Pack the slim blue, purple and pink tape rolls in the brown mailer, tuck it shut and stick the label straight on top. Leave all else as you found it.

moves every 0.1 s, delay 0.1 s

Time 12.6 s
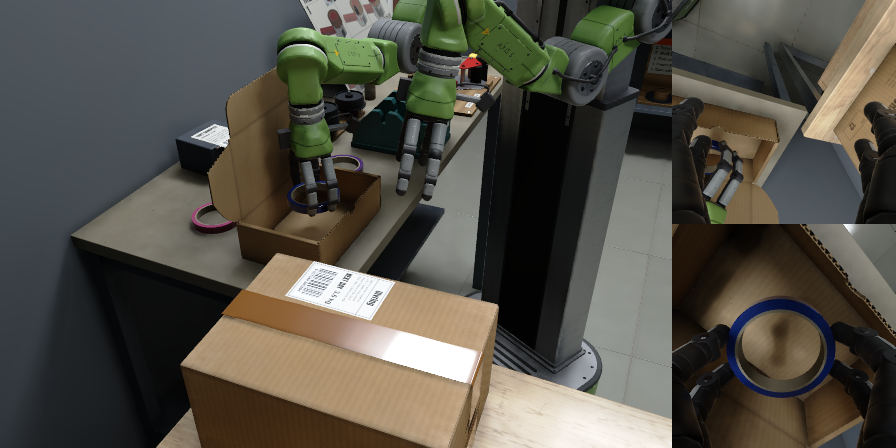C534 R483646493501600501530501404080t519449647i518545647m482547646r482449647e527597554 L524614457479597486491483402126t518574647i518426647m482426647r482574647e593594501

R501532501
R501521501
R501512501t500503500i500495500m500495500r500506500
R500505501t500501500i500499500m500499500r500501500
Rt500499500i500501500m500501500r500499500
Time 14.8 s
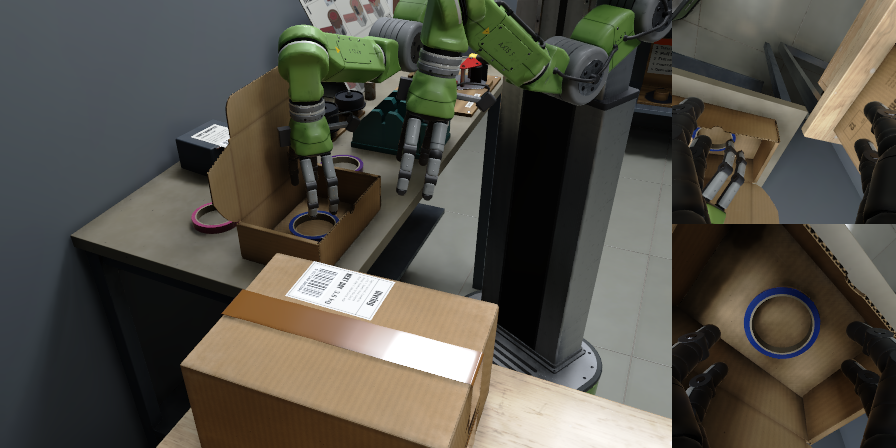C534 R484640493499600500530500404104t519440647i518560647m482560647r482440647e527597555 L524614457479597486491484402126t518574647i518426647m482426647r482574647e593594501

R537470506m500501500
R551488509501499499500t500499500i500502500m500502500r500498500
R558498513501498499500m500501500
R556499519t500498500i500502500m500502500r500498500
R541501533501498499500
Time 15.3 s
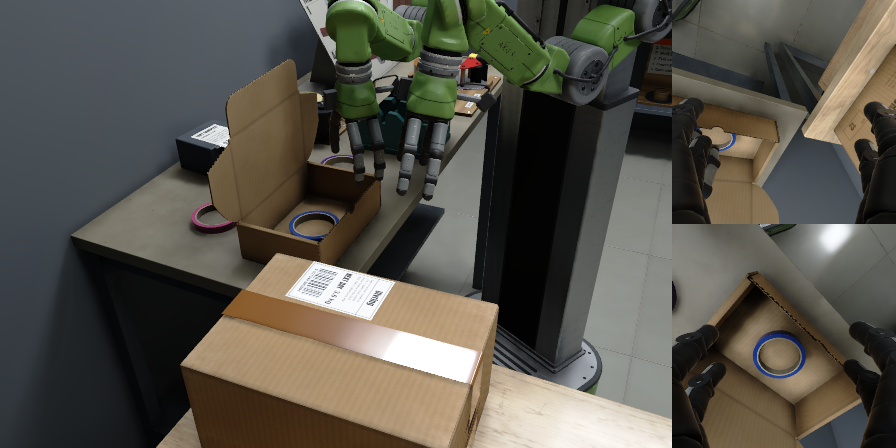C534 R506629499499600499531500405108t519438647i518562647m482562647r482438647e538593562 L524614457479597486491484402126t518574647i518426647m482426647r482574647e593594501

R523501547501498499500t500498500i500502500m500502500r500498500
R502501555501498499500r500498500
R487501557501498499500t500498500i500502500m500502500r500498500
R479501557501497499500m500502500r500498500
R477501556t500498500i500502500m500502500r500498500e516488527 Le500501500
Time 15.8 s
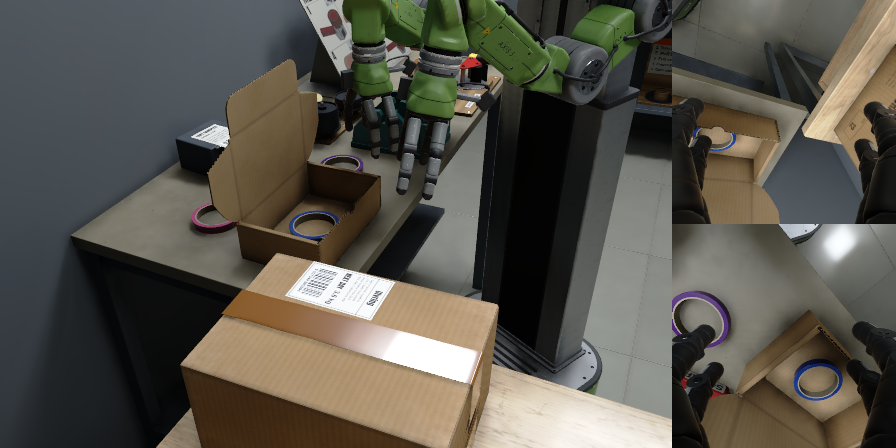C534 R510630524500600499535499406114t519435647i518565647m482565647r482435647e548595583 L524614457478597486491484402126t518574647i518426647m482426647r482574647e593594500

R478501556501498500500e516491521
R479501554501498501500t500498500i500502500m500502500r500498500
R483501546502498501500m500501500r500499500
R486500535e506499503
R492500520e502501500
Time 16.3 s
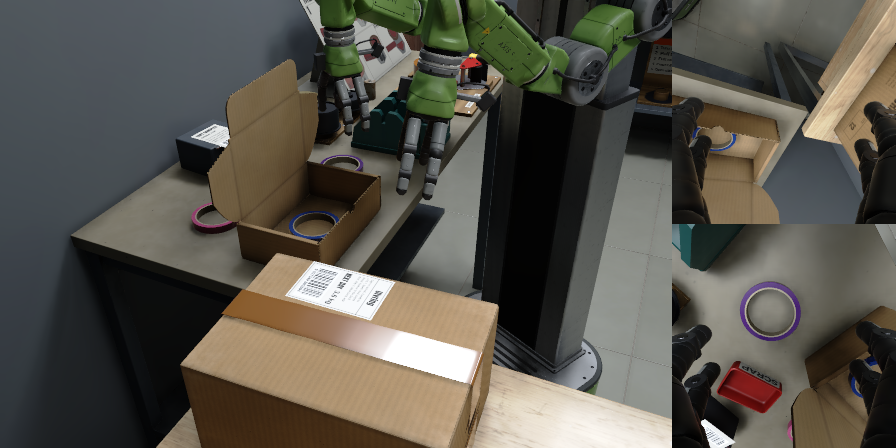C534 R498630550500600499538499408119t519432646i518568647m482567647r482432647e556592594 L524614457478597486491483402126t518574647i518426647m482426647r482574647e593594500

R497500508501500500500e500500500
hold
hold
R502512500t500502500i500498500m500498500r500502500
R502526500t500507501i500492502m500492502r500508502
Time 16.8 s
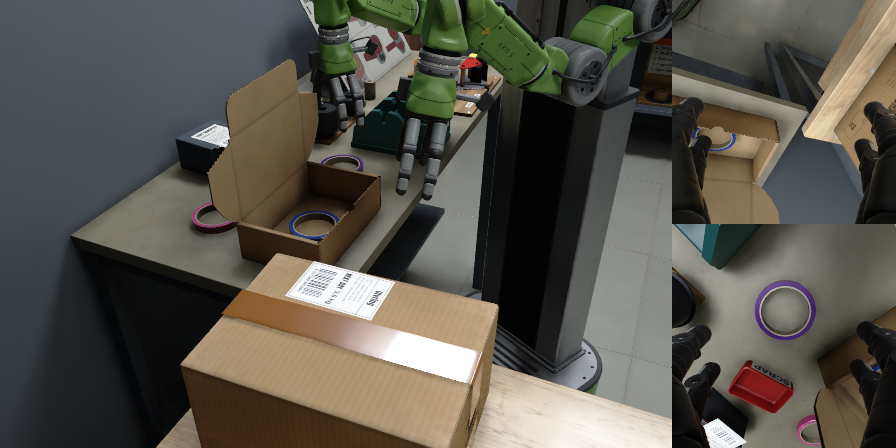C534 R496630553500600500538500408120t519432646i518568647m482567647r482432647e556592594 L524614457479597486491483402126t518574647i518426647m482426647r482574647e593594500

R502541500t500503500i500499500m500498500r500502500
R502550500t500504500i500497500m500496500r500504500
R502550500i500498499
R501542501
R501530501t500502501i500495501m500494501r500506501
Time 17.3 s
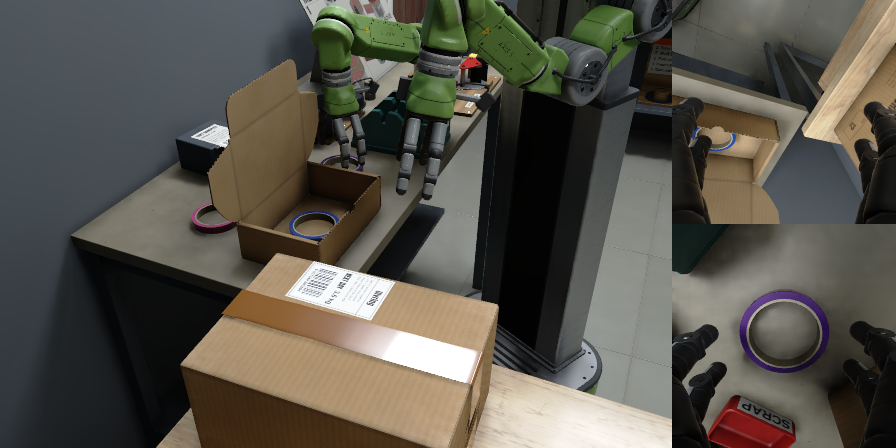C534 R496653553501600501539500408108t519438647i518562647m482561647r482439647e558605595 L524614457479597486491483402126t518574647i518426647m482426647r482574647e593594500

R502519501t500514502i500479502m500477502r500523502
R502508500t500503501i500495501m500495501r500504501
R501502500t500511500i500484500m500485500r500515500
Rt500492498i500511497m500512497r500489497
Rt500496499i500507498m500508498r500492498
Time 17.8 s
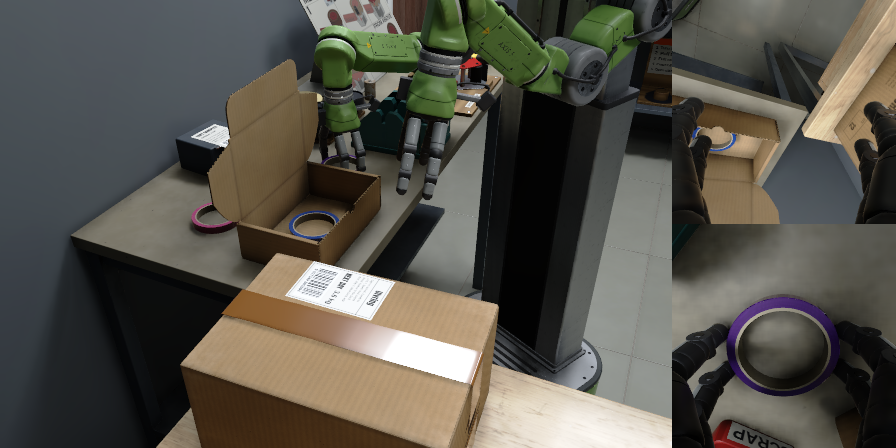C534 R497661553500600500538500408086t519448648i518550648m482550648r482448648e559609596 L524614457478597486491483402126t518574647i518426647m482426647r482574647e593594500

Rt500502499i500495499m500494499r500506499
Rt500524499i500465497m500464497r500536497
Rt500539495i500445488m500444488r500556489
Rt500504500i500495500m500495500r500506500
Rt499518498i500475497m500475497r500527497
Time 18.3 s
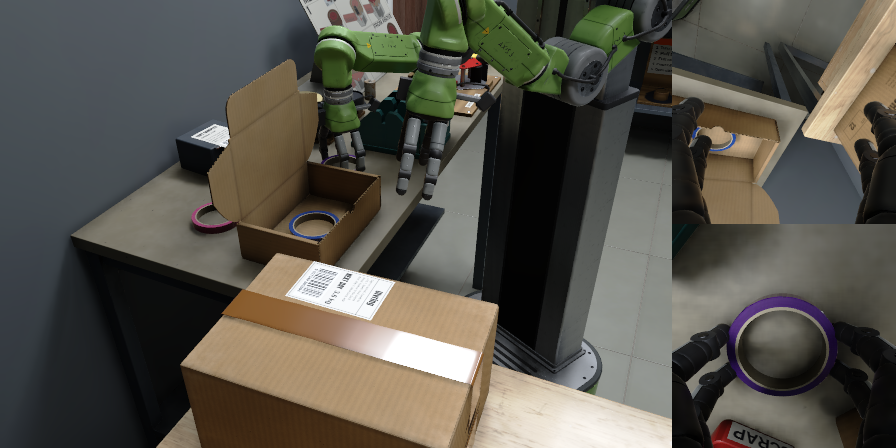C534 R497661553500600500538500408078t519451647i518545647m482545647r482452647e559609596 L524614457479597486491483402126t518574647i518426647m482426647r482574647e593594500

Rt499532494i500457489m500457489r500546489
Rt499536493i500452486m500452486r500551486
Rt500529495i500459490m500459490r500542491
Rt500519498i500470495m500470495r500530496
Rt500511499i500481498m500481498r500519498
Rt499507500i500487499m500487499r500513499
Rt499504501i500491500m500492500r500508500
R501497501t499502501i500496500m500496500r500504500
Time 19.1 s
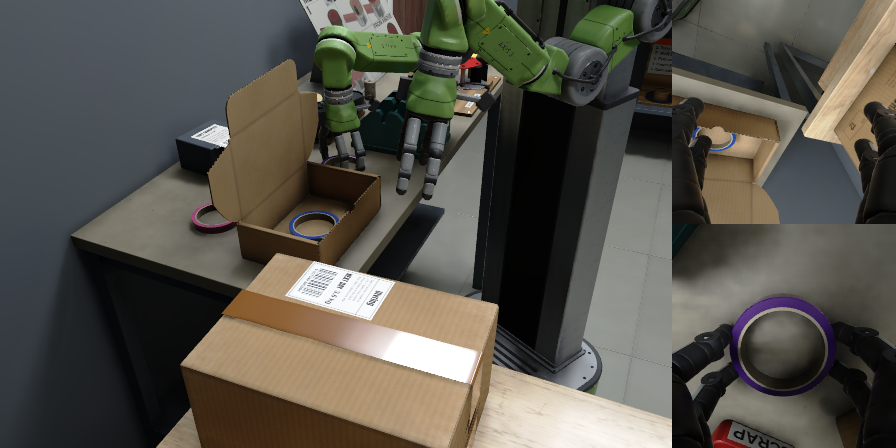C534 R496661553500600500538500408078t519452646i518546647m482546647r482452647e559609596 L524614457479597486491483402126t518574647i518426647m482426647r482574647e593594500

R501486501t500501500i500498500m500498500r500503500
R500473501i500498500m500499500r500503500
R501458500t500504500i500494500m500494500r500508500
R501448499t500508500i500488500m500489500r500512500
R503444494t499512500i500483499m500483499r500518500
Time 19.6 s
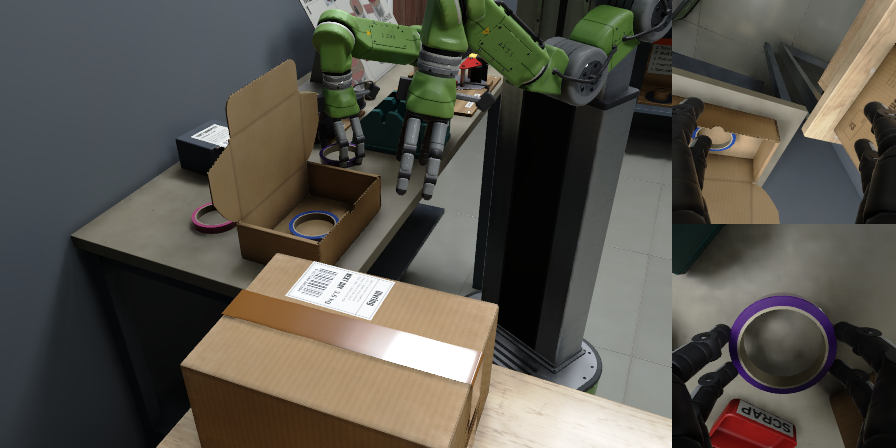C534 R496650553500600500538500408083t519450647i518548647m482548647r482450647e558606596 L524614457479597486491483402126t518574647i518426647m482426647r482574647e593594500

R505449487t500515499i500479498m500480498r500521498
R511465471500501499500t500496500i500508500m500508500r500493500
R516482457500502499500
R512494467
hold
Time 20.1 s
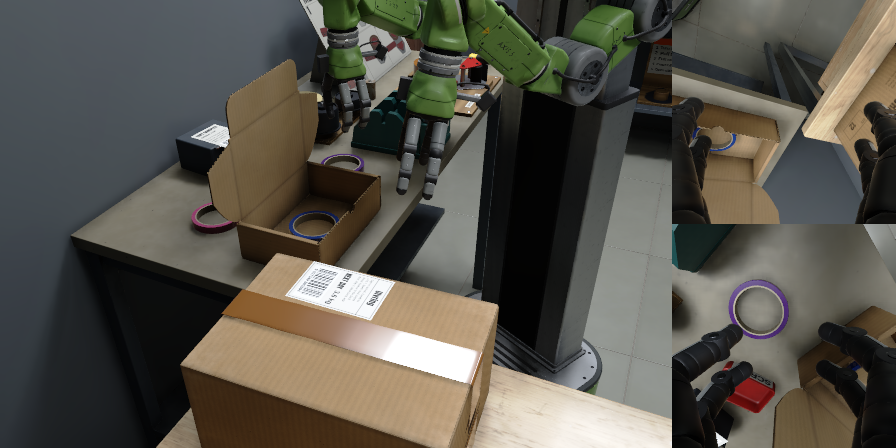C534 R501629542500600500537500407069t519456647i518541647m482541647r482459647e553594591 L524614457479597486491483402126t518574647i518426647m482426647r482574647e593594500

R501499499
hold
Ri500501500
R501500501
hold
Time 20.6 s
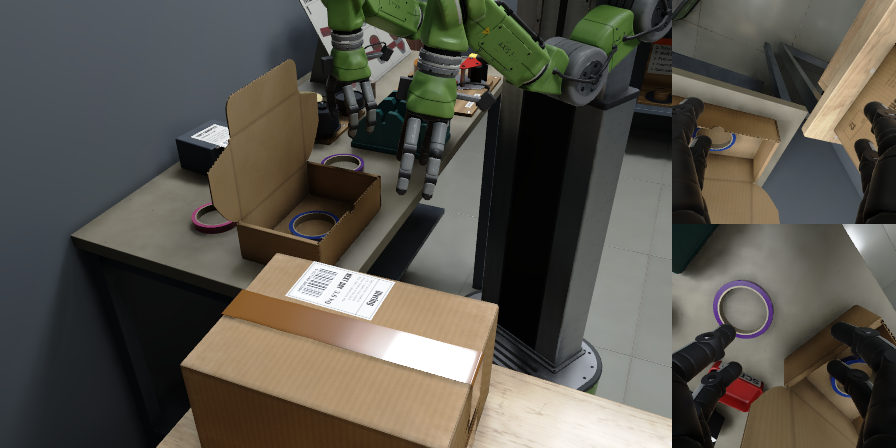C534 R502629538500600500537500407078t519453647i518547647m482547647r482453647e552594590 L524614457478597486491483402126t518574647i518426647m482426647r482574647e593594500

R500500501t500498500i500502500m500502500r500498500
R500503504
R500506508t500496500i500504500m500504500r500496500
R499509511i500504500m500504500r500496500e505503505
R497511513t500497500e506502506
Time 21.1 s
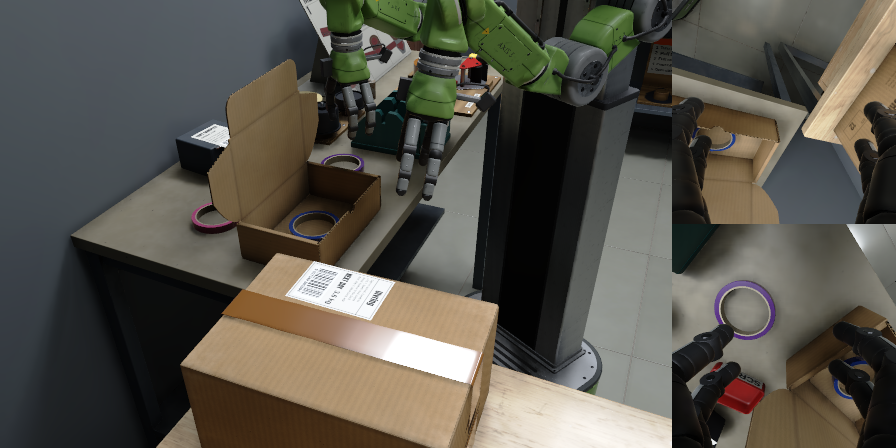C534 R502630540501600500537500407083t519451647i518549647m482549647r482451647e552595591 L524614457479597486491483402126t518574647i518426647m482426647r482574647e593594500

R497512514500499500500t500496500i500504500m500505500r500495500
R497513514t500497500m500503500r500497500
R497512514t500495500i500506500m500506500r500495500
R497512514t500498500i500503500m500502500r500498500
R497514514500499501500t500494500i500506500m500506500r500494500
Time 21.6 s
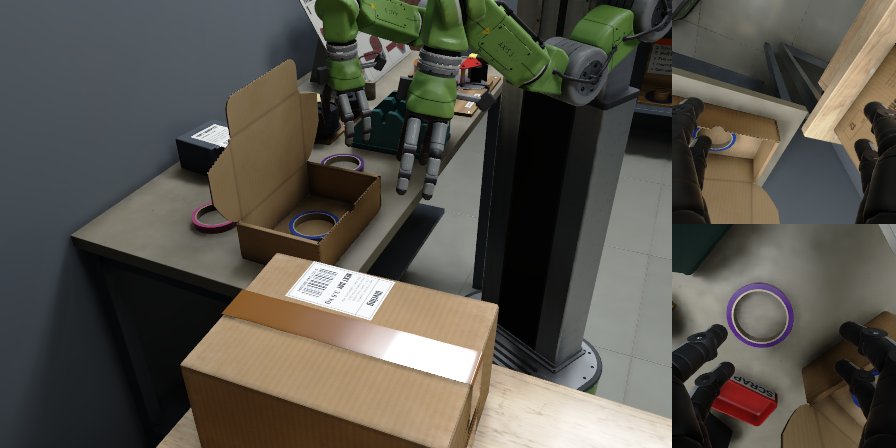C534 R499637547501600500538499407094t519445647i518555647m482555647r482445647e555597594 L524614457479597486491483402126t518574647i518426647m482426647r482574647e593594500

R497518514t500498500i500502500m500502500r500497500
R497526514t500494500i500506500m500506500r500494500
R497534512t500498500i500502500m500502500r500498500
R499538507t500498500i500502500m500502500r500498500
R501535502
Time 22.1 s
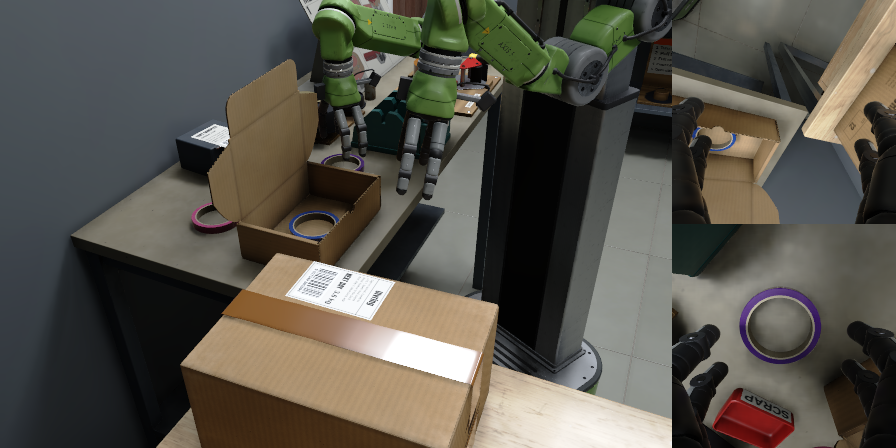C534 R497649553500600500538499408107t519439647i518561647m482561647r482439647e559604596 L524614457478597486491483402126t518574647i518426647m482426647r482574647e593594500

R501526500
R501515501
R501506501
hold
hold
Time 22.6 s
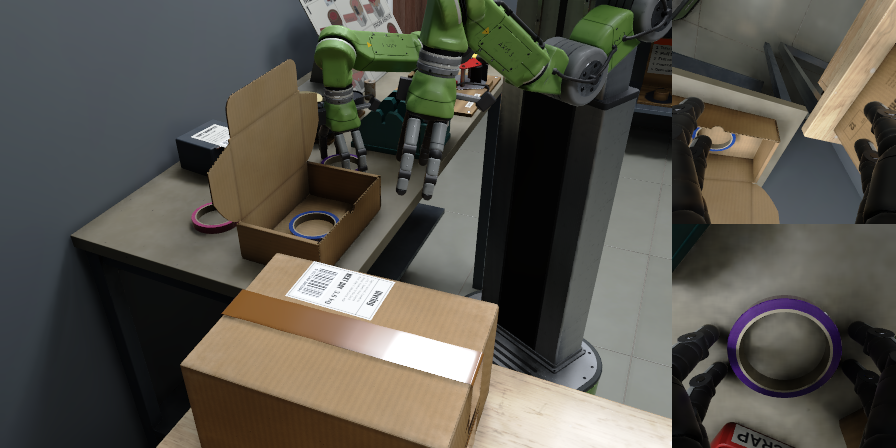C534 R497661554500600500538500408106t519439647i518561647m482561647r482439647e560609597 L524614457479597486491483402126t518574647i518426647m482426647r482574647e593594500

Rt500505500i500498500m500498500r500502500
Rt500511500i500492500m500492500r500508500
Rt500512500i500489500m500490500r500510500
Ri500489500m500490500r500510500
Rt500505500i500496500m500497500r500504500
Rt500492500i500501500m500502500r500504500
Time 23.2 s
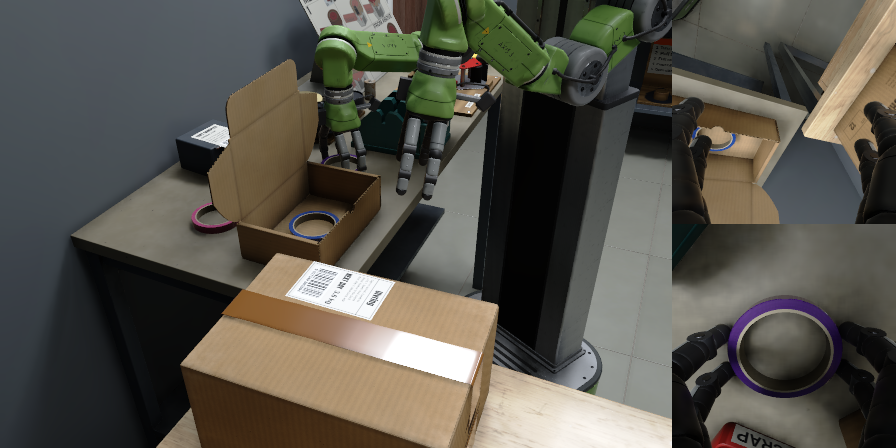C534 R497661554500600500538500408086t519450647i518552647m482552647r482448647e560609597 L524614457479597486491483402126t518574647i518426647m482426647r482574647e593594500

Rt500503501i500486500m500486500r500514500
Rt500519499i500464495m500463495r500536495
Rt500537494i500445485m500445485r500554485
Rt500536493i500446483m500446484r500557483
Rt499533494i500450485m500450486r500555484
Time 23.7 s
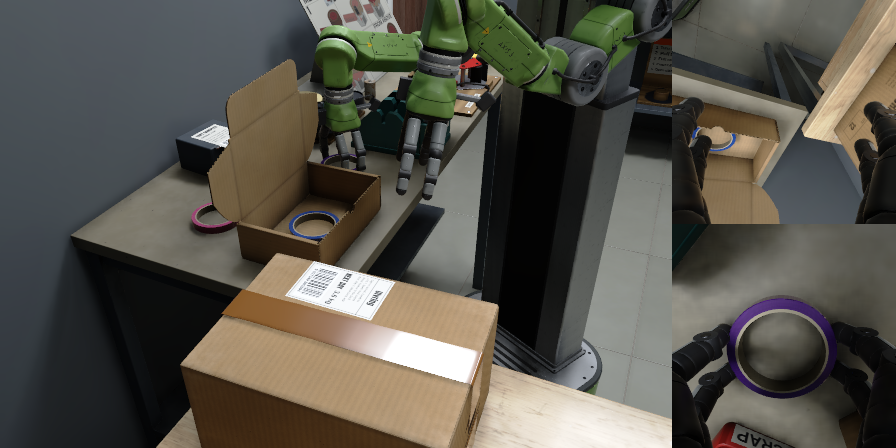C534 R497661554500600500538500408077t519452647i518544647m482545647r482452647e560609597 L524614457479597486491483402126t518574647i518426647m482426647r482574647e593594500

Rt499527496i500459489m500458490r500546489
Rt500519499i500469495m500469495r500536494
Rt500511500i500480498m500480498r500525498
Rt500504501i500488500m500488500r500516500
R501496500t500499500i500496500m500496500r500509500
R501484500
R501469501t500505500i500489499m500489499r500517499
R501454501t500513500i500479498m500479498r500526498
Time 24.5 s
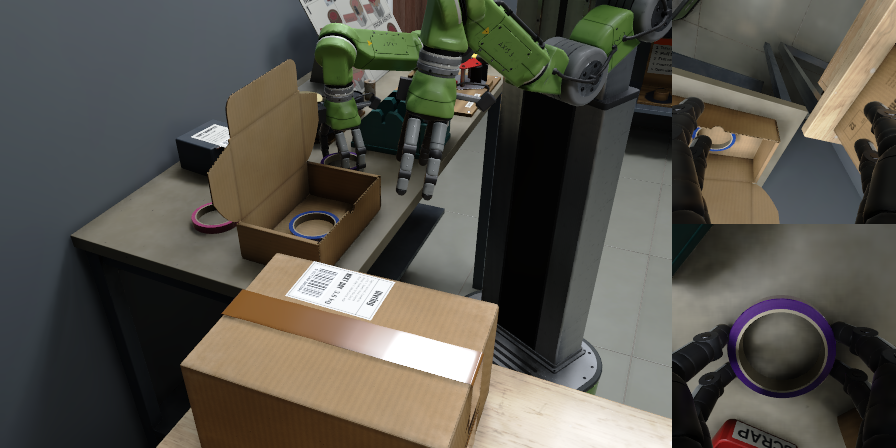C534 R497658554500600500538500408081t519450647i518546647m482547647r482450647e560608597 L524614457479597486491483402126t518574647i518426647m482426647r482574647e593594500

R501446499t500517499i500473496m500473496r500532496
R503443493501500500500t500515499i500474497m500474497r500531496
R506451483t500513499i500477497m500477497r500527497
R512468465500501499500t500510500i500480498m500480498r500523498
R515484451500502499500t500507500i500484499m500484499r500519499
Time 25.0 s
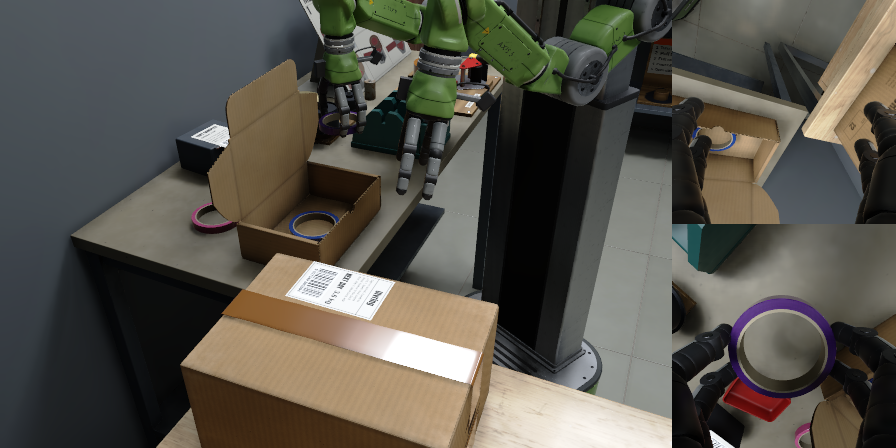C534 R498633551499600500538500408077t519452647i518545647m482546647r482452647e556596594 L524614457479597486491483402126t518574647i518426647m482426647r482574647e593594500

R514492444500503500500t499505500i500487499m500487499r500517499
R509494443500503500500i500488500m500488500r500515500
R501493443499503500500t500505501i500489500m500489500
R492493443m500488500r500517500e474491459
R484493444499502500500t500508500i500485499m500484499r500520499e473488455
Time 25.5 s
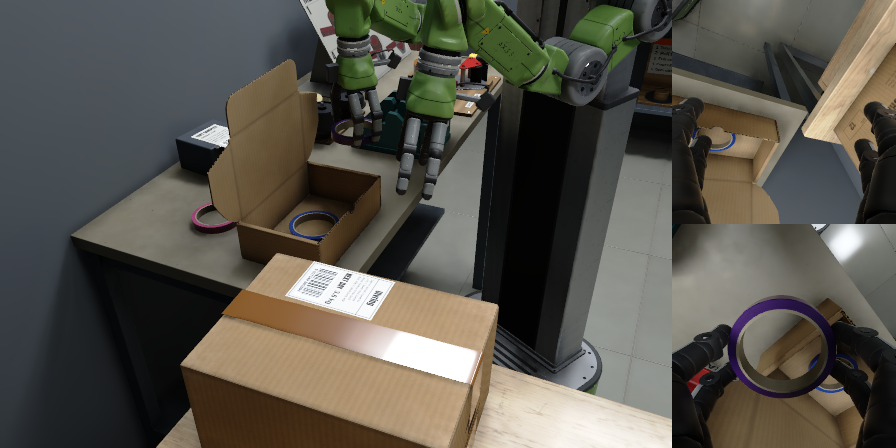C534 R504627523500600501534501406080t519451647i518546647m482547647r482451647e546592581 L524614457479597486491483402126t518574647i518426647m482426647r482574647e593594500

R480493449498503500500t500512500i500478498m500478498r500526498e474485458
R481494459t499515499i500474496m500474497r500530496
R486496471498501501500t499514499
R493498486t499512499i500477497m500477497r500527497
Rt500510500i500480498m500480498r500524498
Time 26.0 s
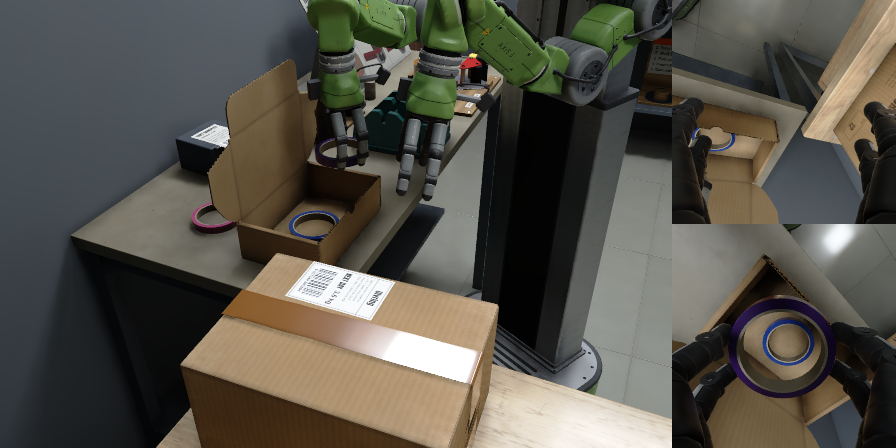C534 R496625497500600501531501405077t519452647i518545647m482546647r482452647e534585560 L524614456479597486491483402126t518574647i518426647m482426647r482574647e593594501

R500498501t500508500i500483499m500483499r500520499
Rt500506500i500486499m500486499r500518499
Ri500487499m500487499r500517499
hold
Ri500486499m500485499r500519499
